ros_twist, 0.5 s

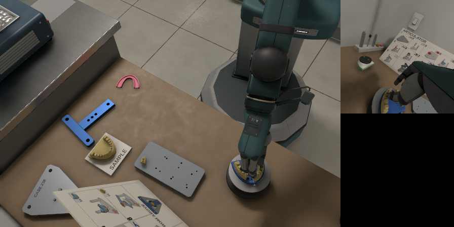R 688 91 103, 19 23 -95, 97 -18 15, 11, tips 15 28 124, 15 66 126, 6 44 74. Camera 987 71 797, -45 -27 -85, -39 92 -9

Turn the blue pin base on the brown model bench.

twist: {linear: {x: -0.003, y: -0.006, z: 0.002}, angular: {x: 0.50, y: 0.00, z: -0.47}}
gripper: {position: 0.011}
thumb: {thumb_x: 0.000, thumb_y: 0.000, thumb_z: 0.000}
index: {index_x: 0.000, index_y: 0.000, index_z: 0.000}
middle: {middle_x: 0.000, middle_y: 0.000, middle_z: 0.000}
